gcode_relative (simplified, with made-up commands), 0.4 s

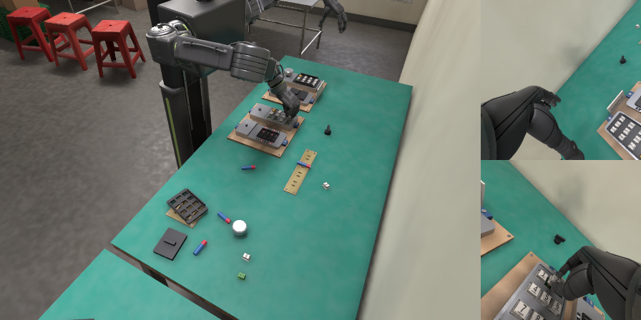R 389 90 54, 2 0 -100, 99 16 2, 1, tips 13 30 104, 13 49 105, 6 38 53, -9 35 47, -18 35 43. L 328 465 264, 0 0 -100, -100 0 0, 81, tips 13 10 103, 18 -89 104, 3 -90 105, -11 -90 102, -24 -88 86. Base. Camera 811 -768 763, -43 55 -72, 79 62 0

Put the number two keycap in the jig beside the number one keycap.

T1 G91 G1 X0.1 Y-0.9 Z-8.7 A0.0 B0.0 C0.0 S0.5
